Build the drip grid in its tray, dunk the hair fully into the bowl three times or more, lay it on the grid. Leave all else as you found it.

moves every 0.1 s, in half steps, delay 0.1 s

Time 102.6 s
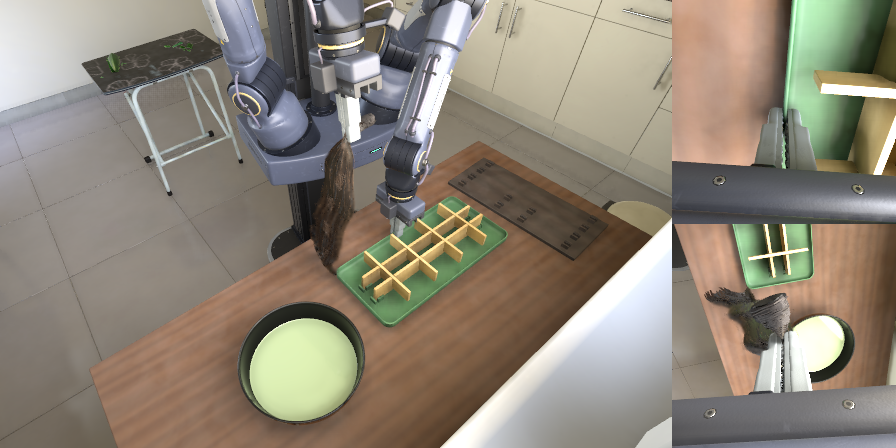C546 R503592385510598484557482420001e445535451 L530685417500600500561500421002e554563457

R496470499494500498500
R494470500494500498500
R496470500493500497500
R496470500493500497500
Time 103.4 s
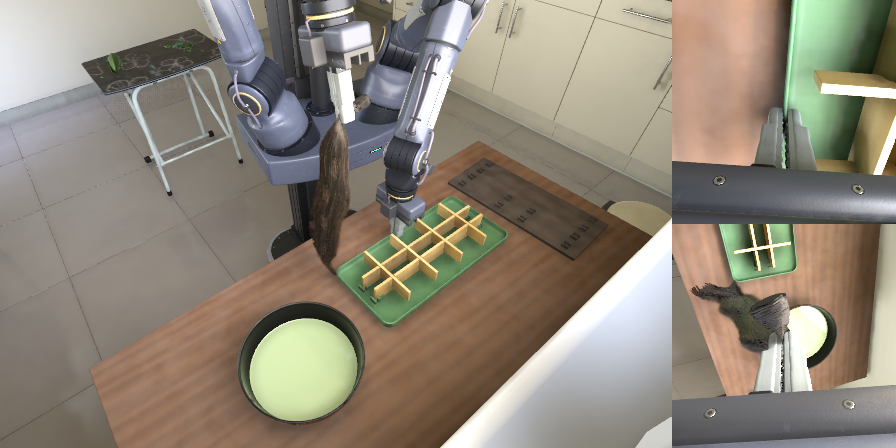C546 R501584383513597478556474421001e440534454 L530685417500600500561500421002e554563457

hold
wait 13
R492510503500500500500
R482530502504500501500
R470556501508500501500
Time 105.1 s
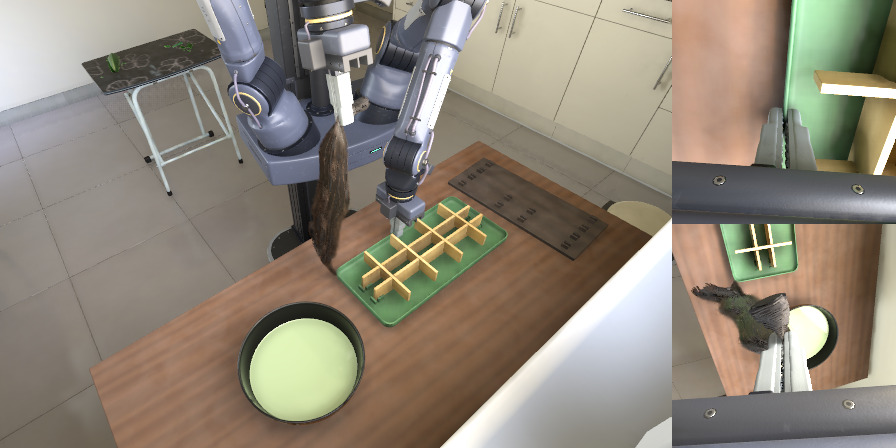C546 R500586383513597478556475421001e440534454 L530685417500600500561500421002e554563457

R461576500512500502500
R454588502514500503500
R456588502514500503500
R456586502514500503500 L499504502500502500500
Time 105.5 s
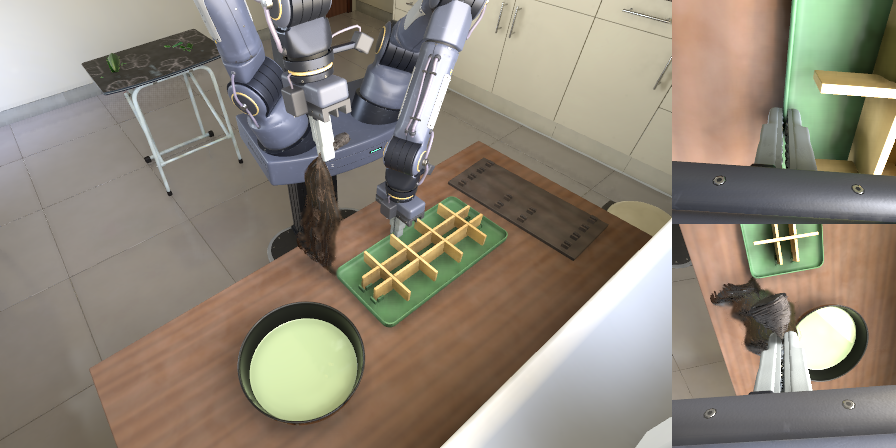C546 R492603383511599487556483419001e438535453 L530685417500600500561500421002e554563457

R456586502514500503500
R454588502515498501500
R454588502514498501500 L499502502
R453586499513500501500 L499498502504504501500
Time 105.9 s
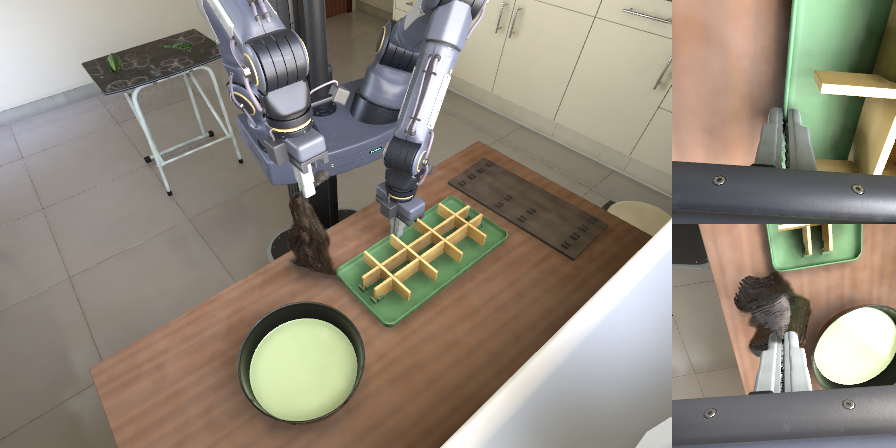C546 R483622383510599498557493418001e440536449 L530685417500600500561500421002e554563457

R455584495511500500500e529512460 L499494502505504504500
R452578490511500498500e528516455 L499488502507502505500
R454570486510500495500 L499484502508502507500
R453562484510500491500 L499484502508502507500
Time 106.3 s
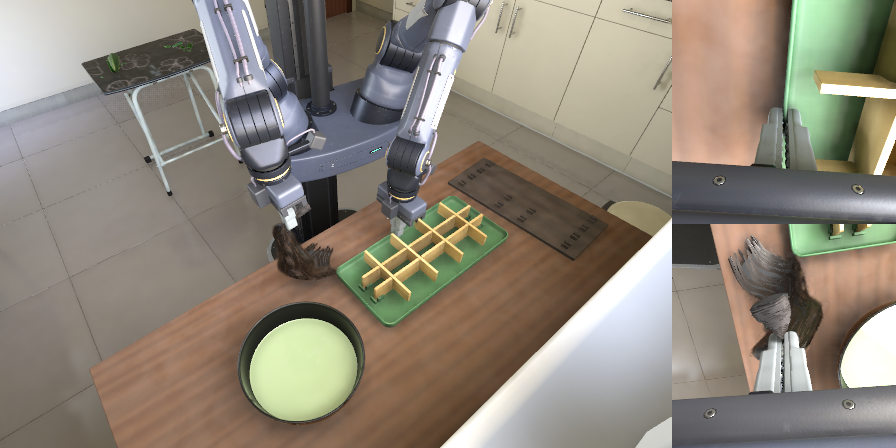C546 R473639381511599507557500418001e445538441 L530684417498600503561504421002e556564457

R453556482508498490500 L499486502507502505500
R453556478508500490500 L499490502
R451558477509500488500
R449554476507500488500
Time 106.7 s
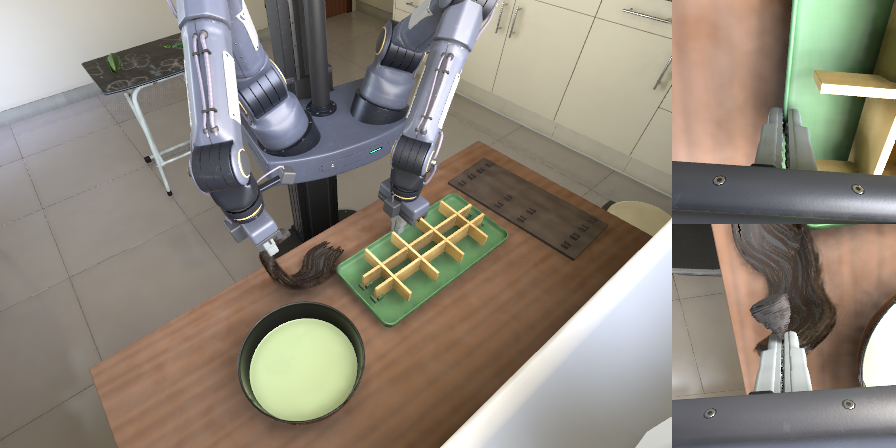C546 R463652376518597514557501418001e446544430 L530682417495600506561508421002e559564458

R449548476506500490500
R455538478505500491500
R460526480504500495500
R467516481503500497500
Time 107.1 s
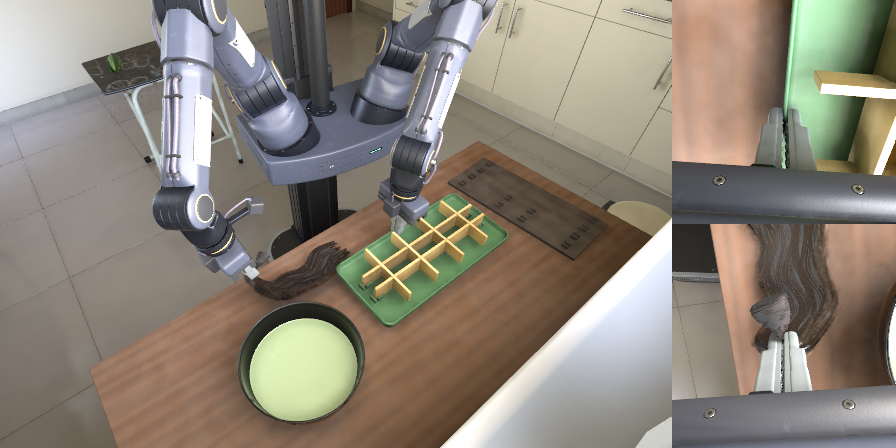C546 R453662371525595519558501418001e443552419 L530682417495600506561508421002e559564458

R467514481503500497500
R465512480502500494500
R463510479501500496500
R463510479501500496500
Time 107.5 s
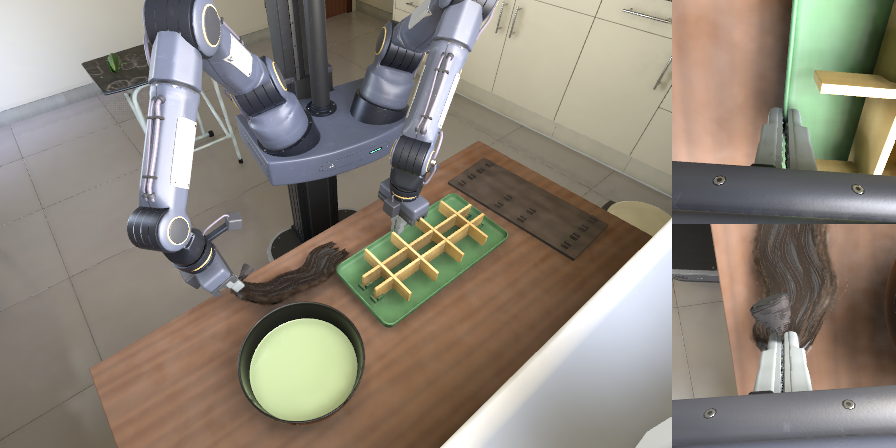C546 R445665366529593521558501418001e440558413 L530682417495600506561508421002e559564458

R465510480501500496500 L501498503
R463510479503500497500
R463510479503500497500
R463510479
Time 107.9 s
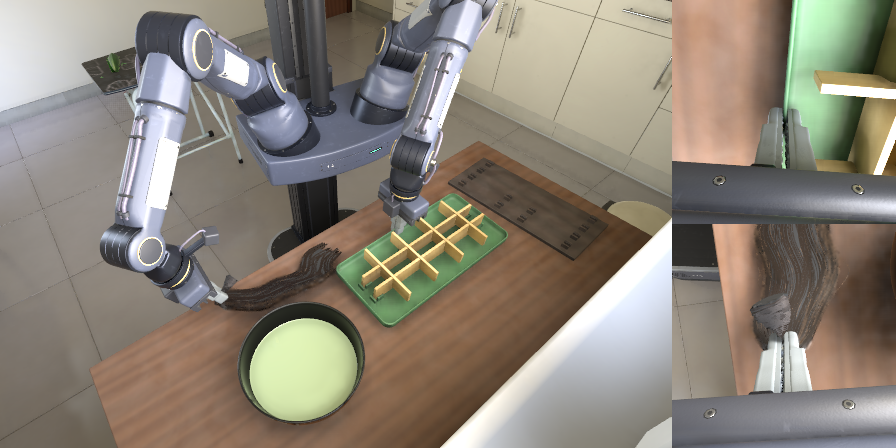C546 R437668361532592524558501418001e435566407 L530682417495600506561508421002e559564458

R463510479501502496500
R467508481
R472506485503500499500
R484502492
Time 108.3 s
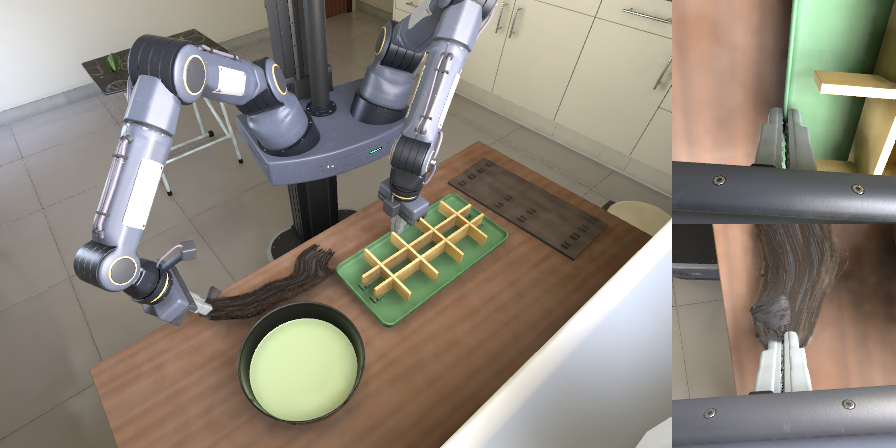C546 R431671357534591525557501418001e432571404 L530682417495600506561508421002e559564458

hold
hold
hold
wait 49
R510492508
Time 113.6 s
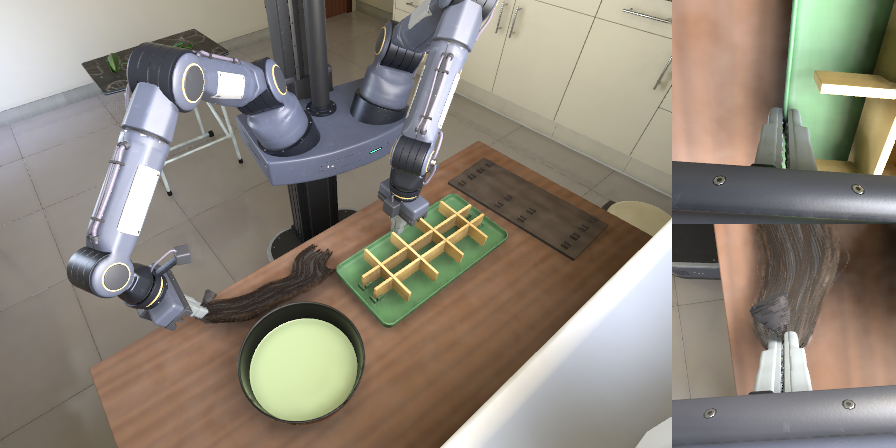C546 R429671356534590526558501418001e431574403 L530682417495600506561508421002e559564458

R520490514
R536486523497500503500 L501496503501502503500
R548484531493500506500 L501494503503502503500
R563480542491500512500 L503488499505502504500
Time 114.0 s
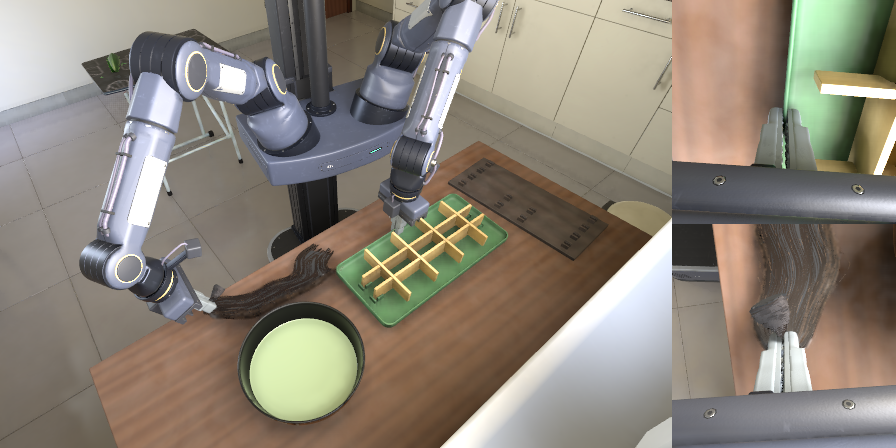C546 R435670359533591524558501418001e433570405 L530682417495600507560509421002e560564458

R573480550487500516500 L501486496507500505500
R583480558486500520500 L501482487508496507500
R586480561485500522500 L501480481510492508500
R583482558484500519500 L501480475509490510500
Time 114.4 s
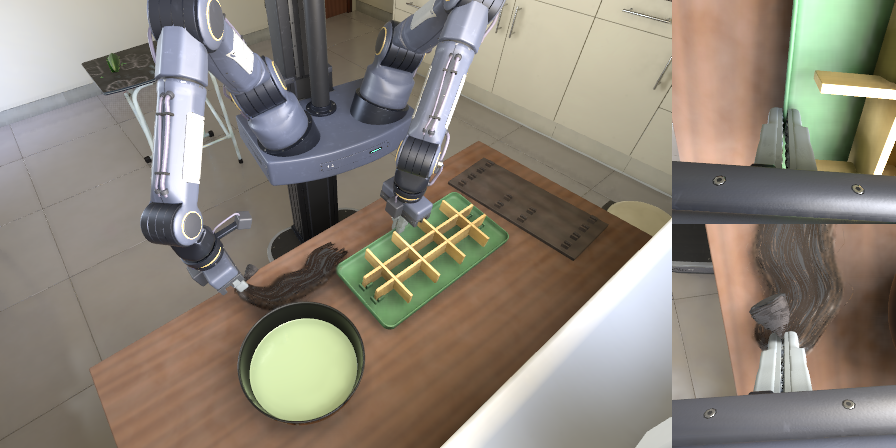C546 R452666371520597515557501418001e444553418 L530678414491599513562516423002e563567457

R578484554485500518500 L503480471509486510500
R567486548487500516500 L503478465509484510500
R557490537490500513500 L504478461509484510500
R544496525494500510500 L507478460506482511500
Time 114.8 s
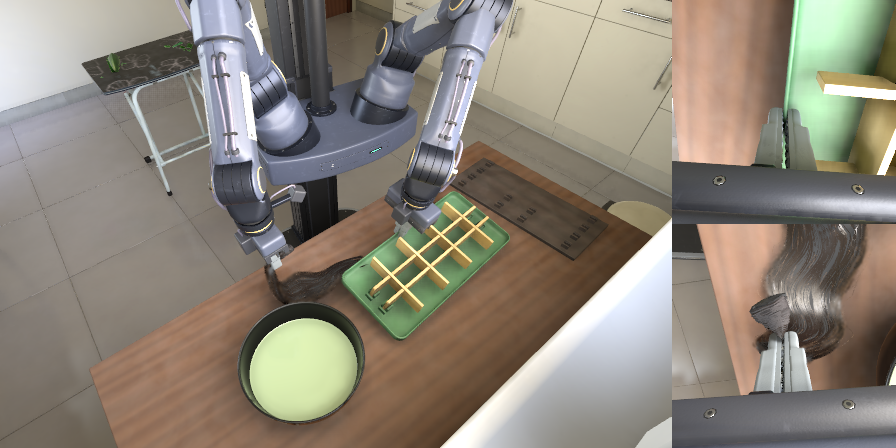C546 R465663380509599506557499418001e451546426 L531675408484597518567524429002e564570456

R535502516495500507500 L507480460506480511500
R529506507496500505500 L509484461505480508500
R531508503498500506500 L509486461503480508500
R529510498498500506500 L509488465502482507500
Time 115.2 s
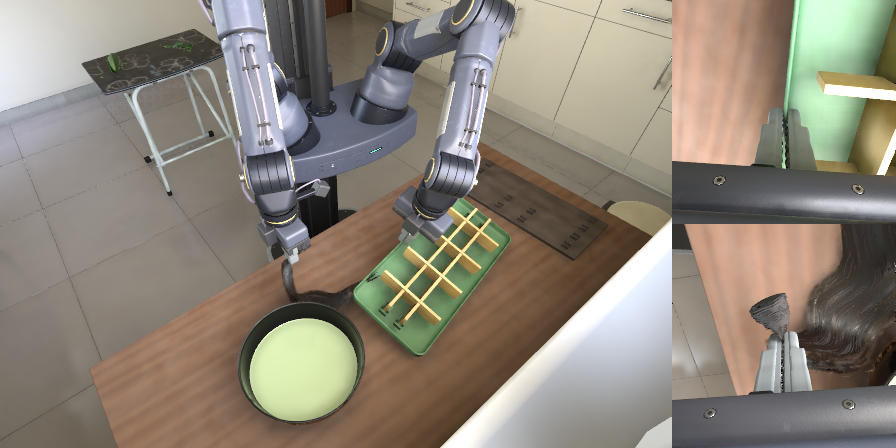C546 R473664382504600502557499418001e457545429 L532672399476595521573531439002e565575453

R527512497496500505500 L510492468500482504500
R525514497 L510494469500482504500
R524514499497500501500 L508498473499484502500
R523512500499500502500 L507498477499486502500
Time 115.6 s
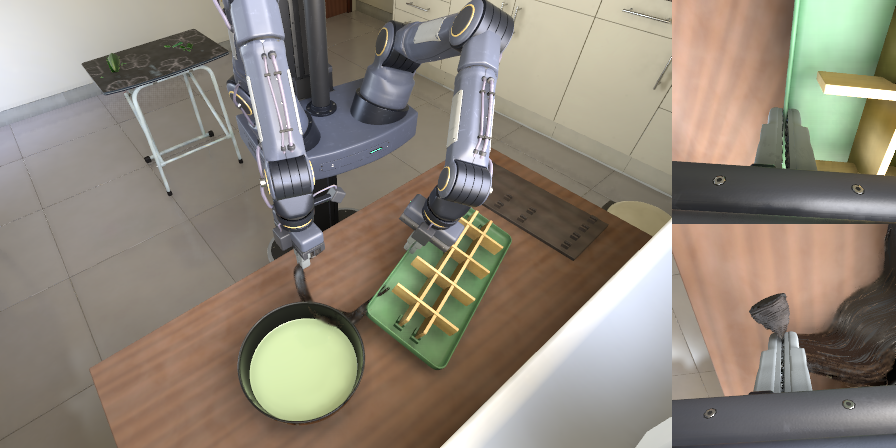C546 R478667381501600500557500418001e464547428 L534670392472594519579534448002e565579450

R523510507499500502500 L506498483499488502500
R520510514 L504498489
R519510522500502500500 L503498493499494502500
R516510530500504500500
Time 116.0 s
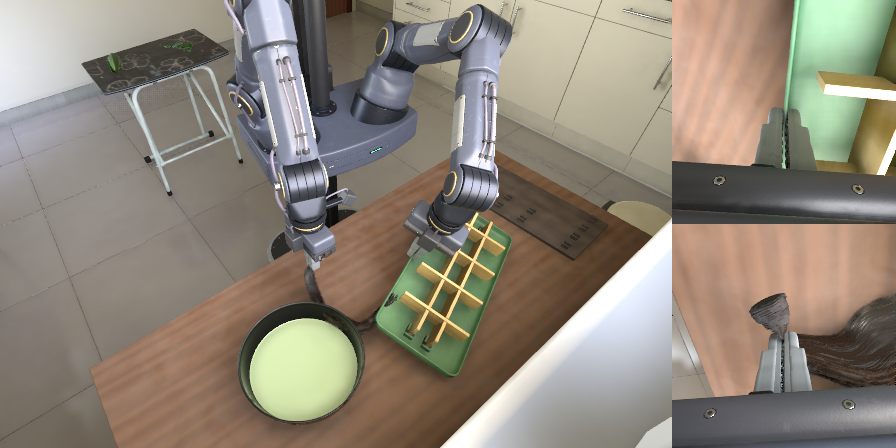C546 R483670382500600500557500418001e468548427 L535671389471594517581534453002e565582449

R513510537500506500500 L500496500499496502500
R510510547500506500500
R506508552500506500500
R505508553500508500500
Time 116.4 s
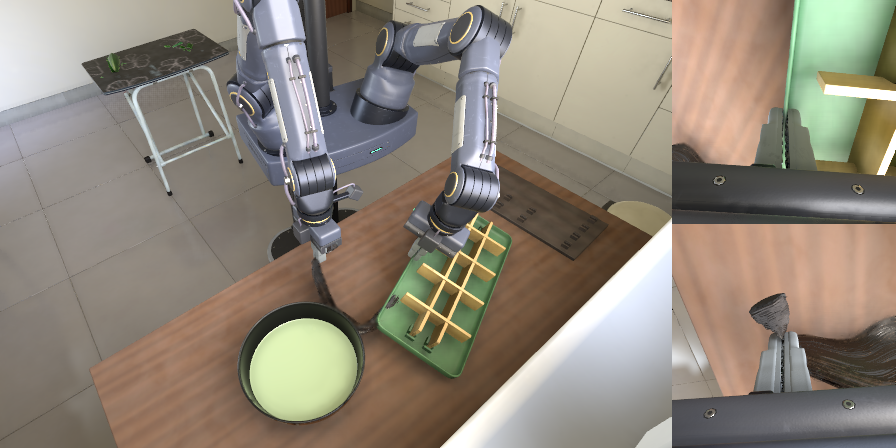C546 R486673390500600500554500416001e471548429 L535671388471594517582534453002e565582449

R505508553500508500500
R502510555500508500500
R500508556500508500500
R499508551500506500500
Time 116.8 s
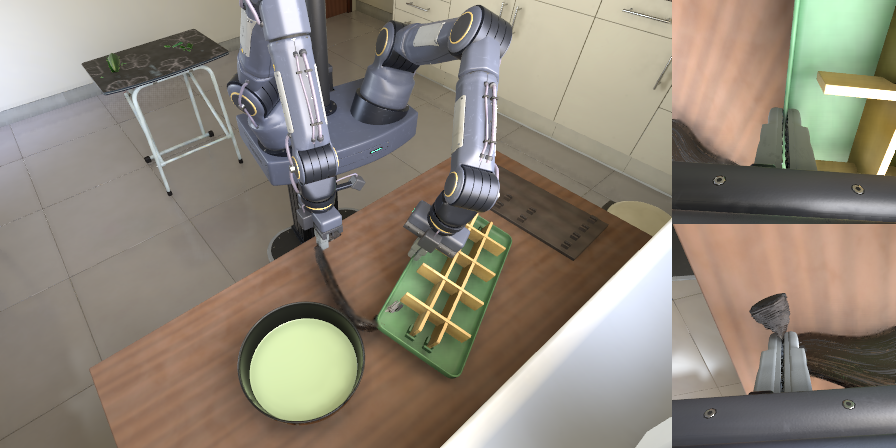C546 R486675401500600499549499413001e473546433 L535671388471594517582534453002e565582449

R499506547502506501500
R499506540
R498504532500502500500
R499502525500502500500
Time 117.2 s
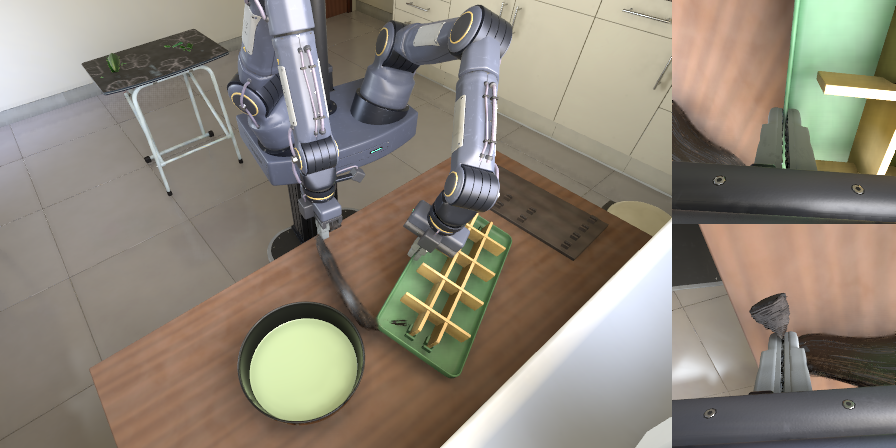C546 R487677410500600499546499411001e475545436 L535671389471594517582534453002e565582449

R497500518
R498500512
hold
hold
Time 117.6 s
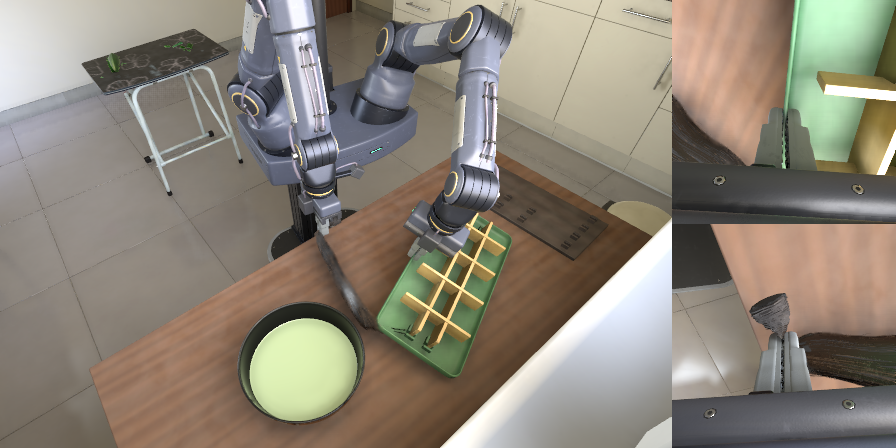C546 R486677412500600499545499411001e476544437 L535671389471594517582534453002e565582449

hold
R496490499
R493482495502498501500
R490468487
R485454479500496500500
R480438469500494500500
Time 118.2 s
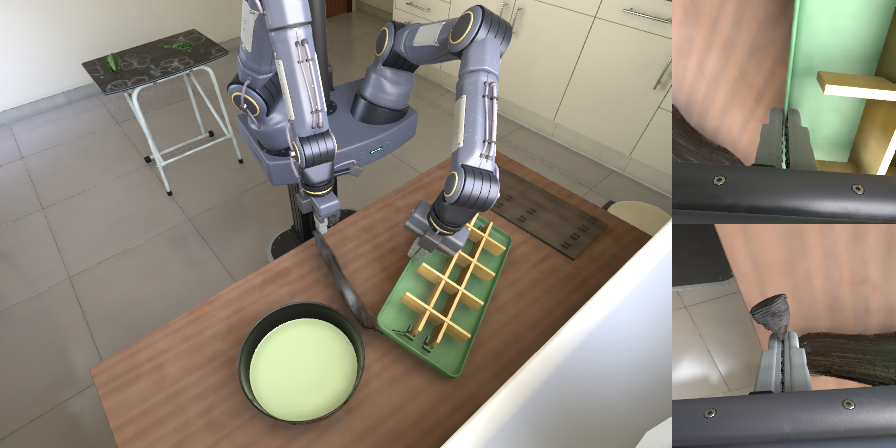C546 R485674411500600500546500411001e473543439 L535671389471594517582534453002e565582449

R477426461500494500500
R476414452499494502500
R477408448499494502500
R482410448502494501500
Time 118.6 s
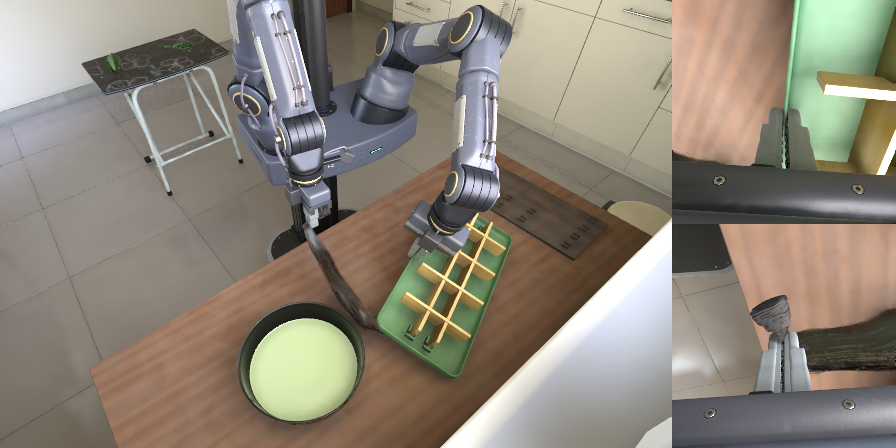C546 R480656401500600499550499414001e459536448 L535670389471594517582534453002e565582449

R488410448502494501500 L500498500
R499412448499492502500
R511416449499494502500
R519418445499496502500
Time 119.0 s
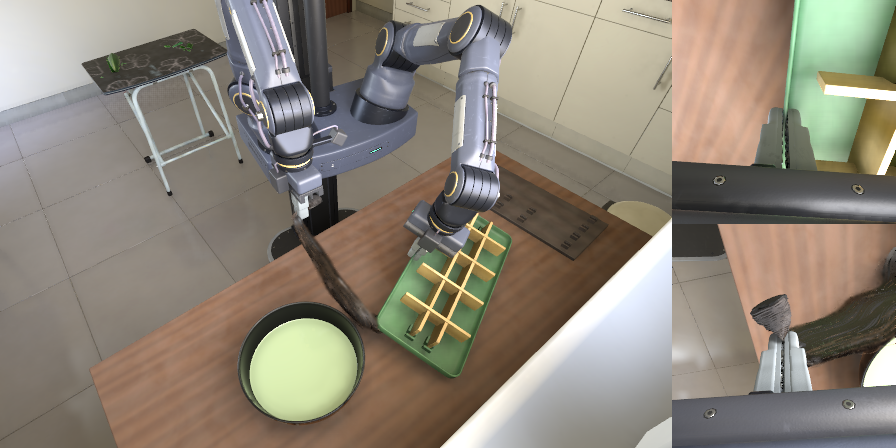C546 R479640391500600500554499416001e453535450 L535670389471594517582534453002e565582449

R524414438500496500500
R527410431500496500500
R529416430
R532426429498500499500
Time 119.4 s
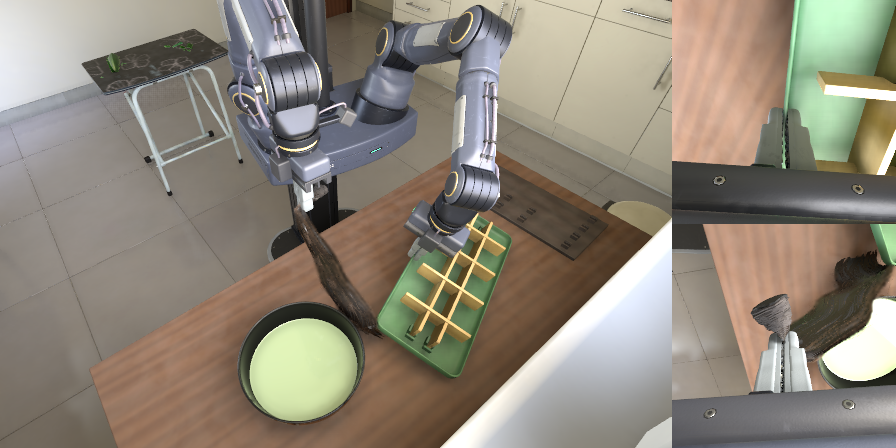C546 R483623378500600500557500418001e456536447 L535670388471594517582534453002e565582449

R534440429496500499500
R532460435494500500500 L500498504
R533478442494500500500 L499498508500500500500
R537488448494500498500 L497498514500502500500
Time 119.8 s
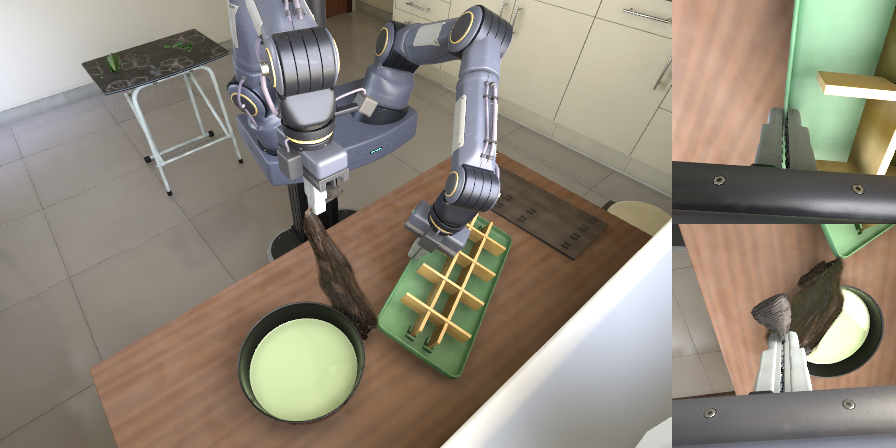C546 R490611363501600498557498418001e465541438 L535670388471594517582534453002e565582449

R544494453494500498500 L495500518500504500500
R550496459494500498500 L494500521500508500500
R552498464494500498500 L492502527498508499500
R553496469494500498500 L490506532497510497500
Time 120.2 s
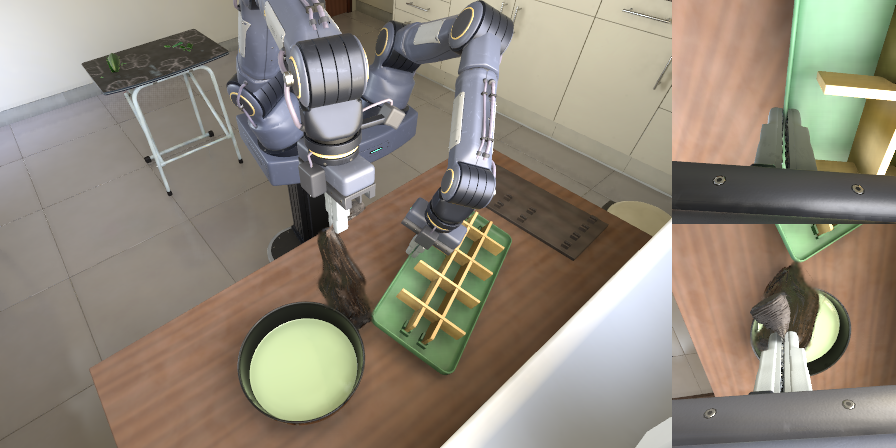C546 R499610352502600495557495418001e473548430 L535671391472594518580533450002e565580450

R552496477493500497500 L489510534496512494500
R545498483491500495500 L490514537494512493500
R541500488488500493500 L489516539495514492500
R540506492490500494500 L490518541493514491500
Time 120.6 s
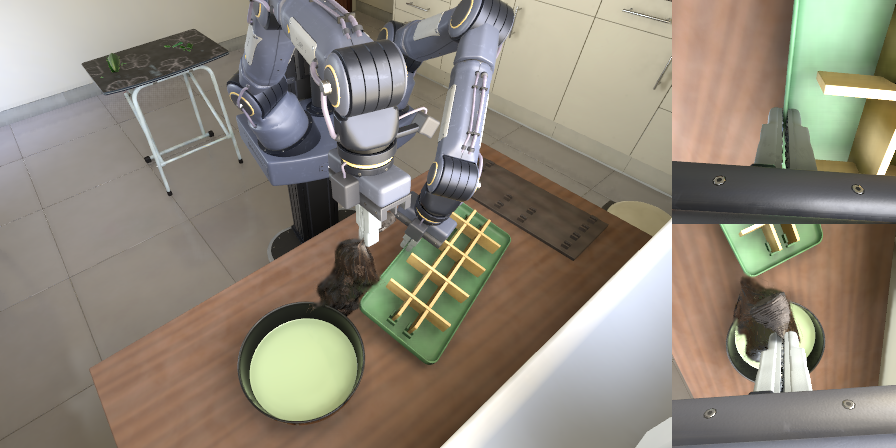C546 R509610346504600491557490418001e478553425 L532673397478596517576528441002e565575452

R540510496493500497500 L490518541493516491500
R542518497494500498500 L492522544492516488500
R541524499495500496500 L493524540491514490500
R541526499495500496500 L495524541491514490500
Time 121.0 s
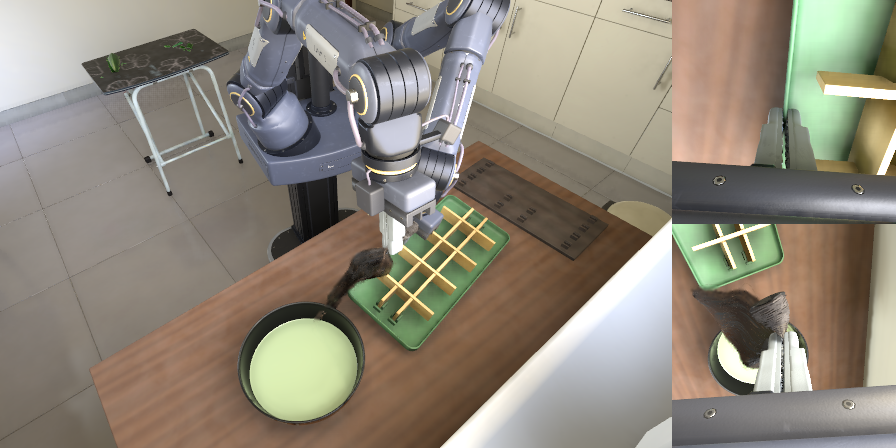C546 R518613344507599486556484419001e482555425 L531677405487598512571518432002e562570455

R539528500495500496500 L496522539491514490500
R538528502 L498522538491514490500
R535528503 L500520534493512491500
R532524502497498497500 L500518528494510493500
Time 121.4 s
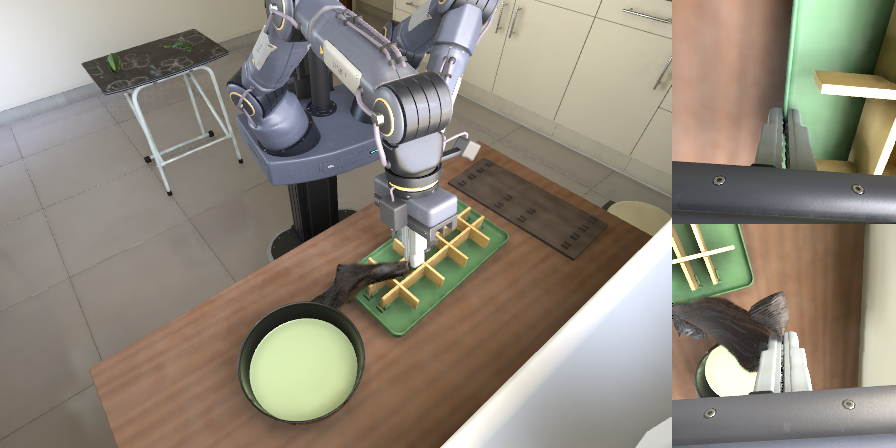C546 R526620344509598484556482419001e486558424 L530682412495600505565507424002e558565457

R527522502 L500514523496510494500
R520516503 L499510519498508495500
R515512506500500500500 L499508515499506497500
R510506506
